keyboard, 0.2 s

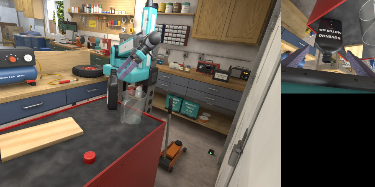R -93 219 848, -63 76 -15, 22 0 -97, 128. Camera 1380, 4 36 93, 99 -10 0

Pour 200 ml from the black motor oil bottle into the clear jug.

> a9 f40 s2
